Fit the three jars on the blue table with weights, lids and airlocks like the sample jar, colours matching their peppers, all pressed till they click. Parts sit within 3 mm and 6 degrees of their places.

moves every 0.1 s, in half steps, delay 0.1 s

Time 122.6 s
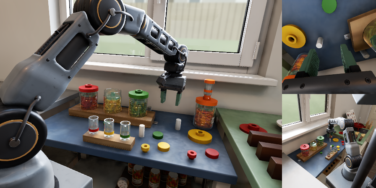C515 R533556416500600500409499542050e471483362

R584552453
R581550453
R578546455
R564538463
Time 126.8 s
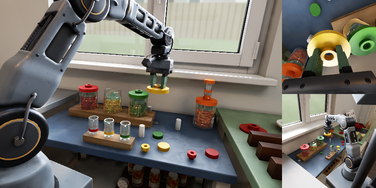C515 R514540423500600500409500542032e460476359

R393500546
R393500546
R393500549
R395500548
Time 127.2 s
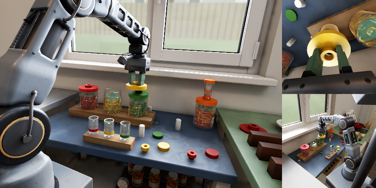C515 R492540433500600500409500542032e452474360

R399500547
R418500537
R441502527
R470500514
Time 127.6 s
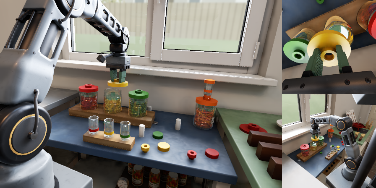C515 R471540443500600500409500542032e445474363

R488500505500500500500
hold
hold
R501514501
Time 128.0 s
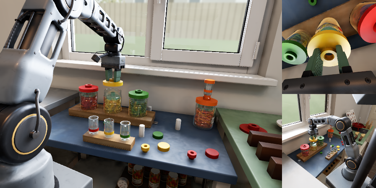C515 R467540445500600500409500542032e444474364

R501530501
R500538500500498500500
R500532497
R500526500
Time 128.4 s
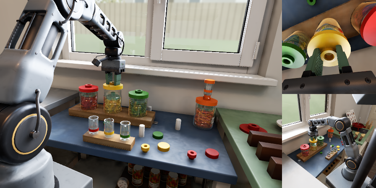C515 R467545445500600500409500541032e445475365

R500524500
R500524500
R500522500
R500526500
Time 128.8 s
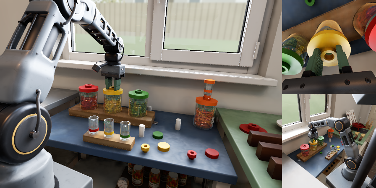C515 R467550445500600500409500541032e445476366

R500534500
R501536501
hold
hold
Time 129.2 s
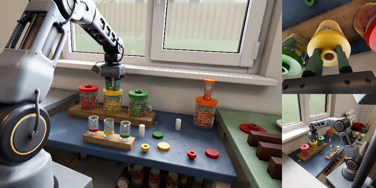C515 R467551445500600501409500541032e445476367

R501518501497500500510
R501502501
R501498501
hold
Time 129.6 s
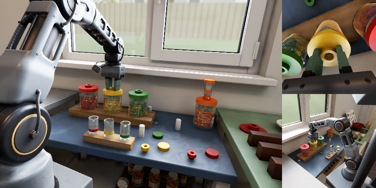C515 R467551445500600500409500541032e445476366

hold
R500500500500500500500
hold
R500496500
R501478499
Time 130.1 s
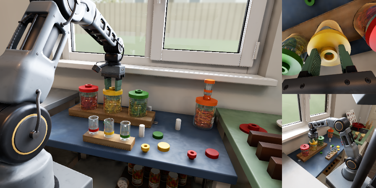C515 R467551445500600500409500541042e445476367

R503462494
R514456474500500500503
R528464450
R543482425
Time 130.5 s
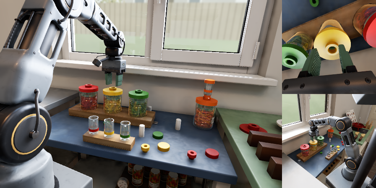C515 R469543441500600500409500541042e445474364

R551500413
R554512405
R554518405
R552520403
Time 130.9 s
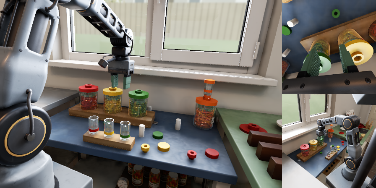C515 R479543423500600500409500541045e445469351

R554520405
R555520403
R554520405
R554522405
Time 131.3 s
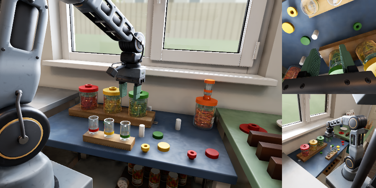C515 R491548403500600500409500541045e444466341

R554526407
R551542413
R544556421
R537576436
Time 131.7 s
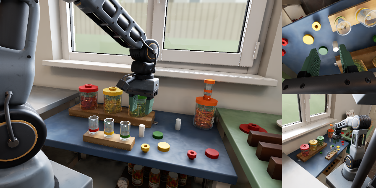C515 R501555384500600500409500541045e443465335

R526586454
R514580474
R506560489500500500500
R503532497
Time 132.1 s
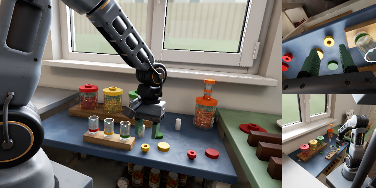C515 R506571376500600500409500541045e451467338

hold
R500500500
hold
R499502501500500500493
R497518500
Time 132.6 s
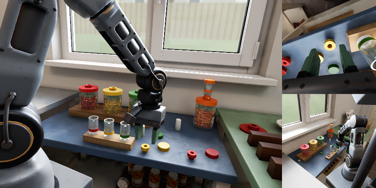C515 R506573375500600500409500541045e453468340

R496536498
R497540500
R497534500
R499520499
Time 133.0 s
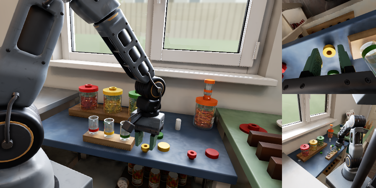C515 R506579375500600500409500541038e456469342

hold
hold
R501498501500500500476
hold
R500500500
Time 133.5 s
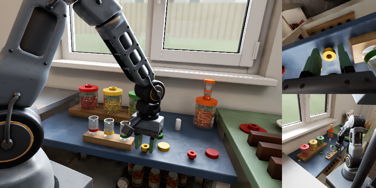C515 R505581375500600500409500541038e457469343

hold
hold
hold
R500496500
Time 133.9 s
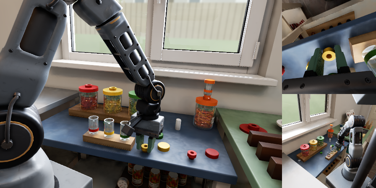C515 R505581375500600500409500541026e457469343

R499478501
R500456503
R495428510
R491410519
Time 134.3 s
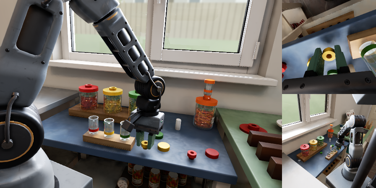C515 R505577376500600500409500541026e455468341

R480404537
R471414551
R462430571
R455446582
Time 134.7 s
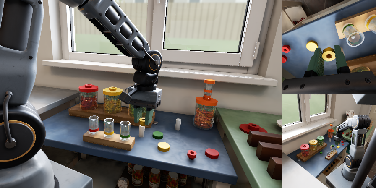C515 R501558382500600500409500541026e445465336

R452460590
R449470593
R448474594
R446474595
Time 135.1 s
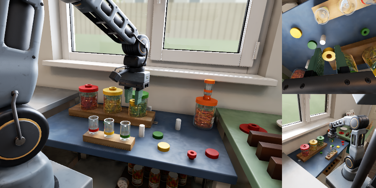C515 R492549400500600500409500541026e443466339

R448474597
R449474595500500500500
R449476595
R449476595
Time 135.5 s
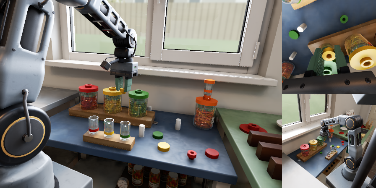C515 R481543420500600500409500541026e444468348

R449478593
R452482584
R465498562
R480514540
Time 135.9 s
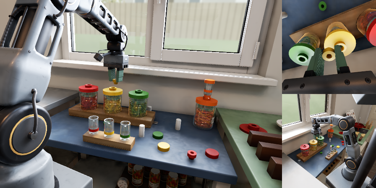C515 R470538439500600499409500541026e444472360

R492514518
R497506506
hold
hold
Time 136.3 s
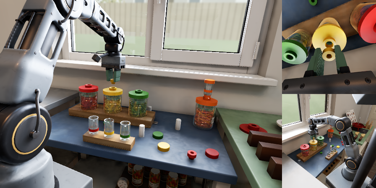C515 R467540445500600500409500541026e444475364

R499514499500492500500
R497526497500484500500
R499528499500486500500
R500524500
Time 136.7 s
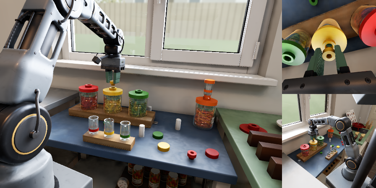C515 R467542444500600500407500538026e444475364

R500522500
R500522500
R500524500
R500526500
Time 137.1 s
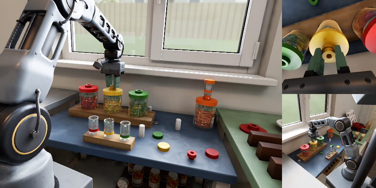C515 R467547444500600500406500534026e444475365

R500530500
hold
hold
R500512500
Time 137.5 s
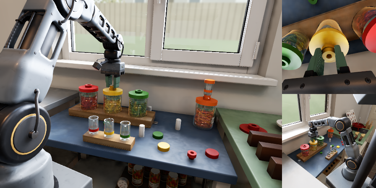C515 R467547444500600501406500534026e445475365

R500498500497498500500
R500496500499486501500
R500496500500472500500
R501498499500464500500
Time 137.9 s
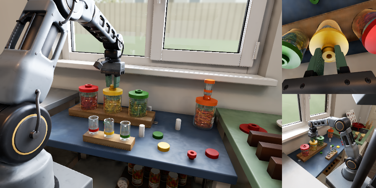C515 R467547444500600500404500528026e444475365

R500498500500464500500
R500498500500464500500
R500500500500464500500
R500500500500464500500
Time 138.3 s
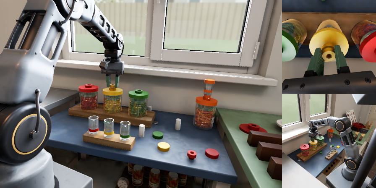C515 R467547444500600500400500501026e444475365

R501500499500464500500
R500500500500464500500
R500500500500464500500
R500500500499464501500
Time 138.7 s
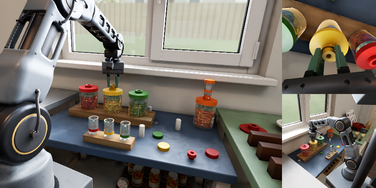C515 R467547444500600500402500479026e444475365

R501502499499468501500
R501508499500480500500
R500514500500492500500
R500522500
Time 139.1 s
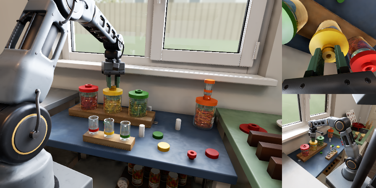C515 R467547444500600500409500458026e445475365

R500530500
R500532500
hold
hold
R500514500
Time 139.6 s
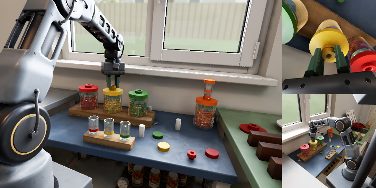C515 R467547444500600501410501457026e445475365

R500498500497498500500
R500496500497486500500
R500496500500472500500
R500498500500466500500
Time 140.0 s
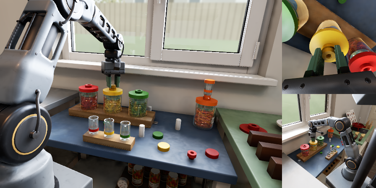C515 R467547444500600499413500451026e445475365

R500498500500464500500
R500498500500464500500
R500498500501464501500
R500498500500464500500
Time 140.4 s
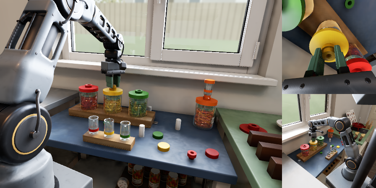C515 R467547444500600500428500431025e445475365

R501500499500466500500
R500506500500478500500
R500514500
R500524500
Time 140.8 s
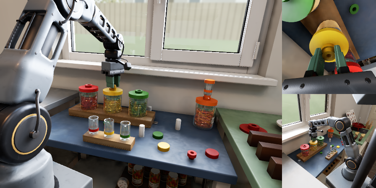C515 R467547444500600500443500418025e445475365

R500532500
R500532500
R500532500
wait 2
R500516500496498501510
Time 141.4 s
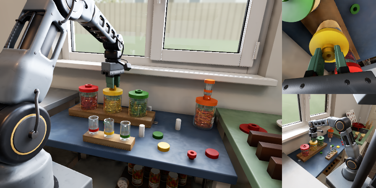C515 R467547444500600501443501418025e445475365

R500502500
R500500500499500501500
hold
hold
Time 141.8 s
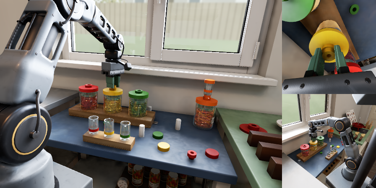C515 R467547444500600500443500418025e445475365

hold
hold
hold
hold
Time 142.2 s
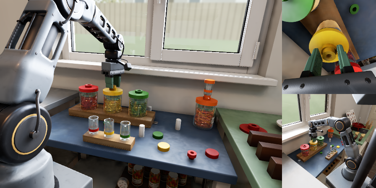C515 R467547444500600500443500418035e445475365

R500496500
R500480497500502500500
R499464496500506500508
R500466492500512500500
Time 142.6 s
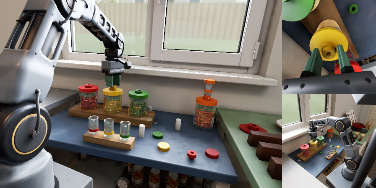C515 R467545444500600500442500418035e445475365

R499478490500516500500
R499488487500520500500
R499494487500522500500
R501496486500524500500
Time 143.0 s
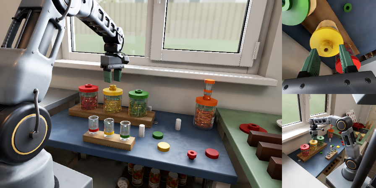C515 R467540442500600500433500426043e444473362

R499500484499528499500
R498502480499532499500
R498504477500536500500
R500504476500538500500
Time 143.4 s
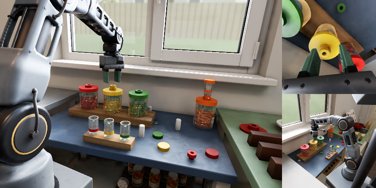C515 R467540438500600500419500442043e443472359

R498506477500538500500
R497508476500538500500
R498510474500538500500
R500510476500540500500
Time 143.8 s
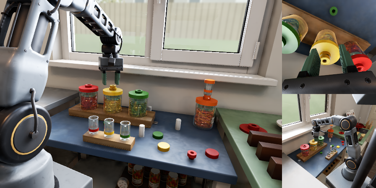C515 R466542433500600500406500467043e442470355

R498512477500540500500
R497514476500538500500
R497516476500538500500
R498518477500538500500
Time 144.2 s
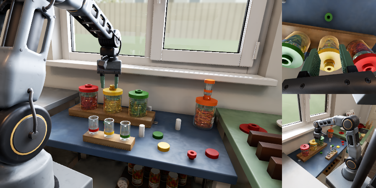C515 R466544428500600500400500495043e441468351

R498522477500540500500
R498526474499540499500
R498532474499538499500
R497540476500538500500
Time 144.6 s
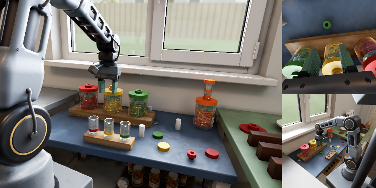C515 R465549423500600500403500523043e441468349

R498554477500538500500
R500574479500534500500
R499588482500528500500
R498580489500518500500
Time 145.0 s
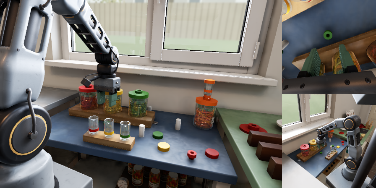C515 R465562418500600500412500547043e441468349

R499560496500508500500
R499534499
hold
hold
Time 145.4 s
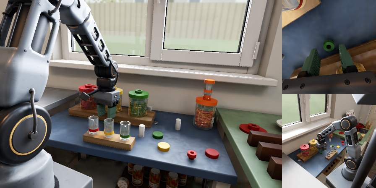C515 R465573417500600500415500553043e443470355

hold
R503518500500500500494
R504536502
R503542500
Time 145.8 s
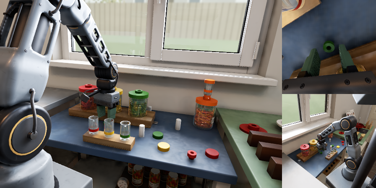C515 R465576417500600500415500552043e443470356

R500534500
R500520500
hold
hold
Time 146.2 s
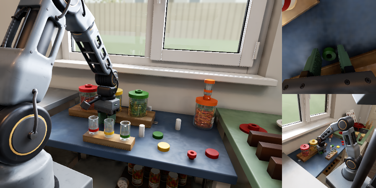C515 R465582418500600500415500552037e445472360

R500500500500500500476
R500500500
hold
hold
hold
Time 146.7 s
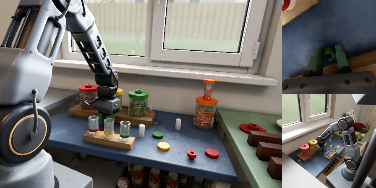C515 R465582418500600500415500552027e445472360

hold
R500496500
R500478500
R500456500
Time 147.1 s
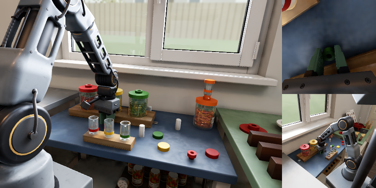C515 R465581418500600500415500552026e445472360

R504428502
R510406505
R522396512
R533400521
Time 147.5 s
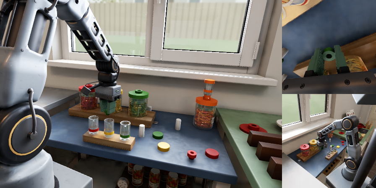C515 R466565418500600500415500552026e443469352

R551410532
R565422538
R577438546
R583450552
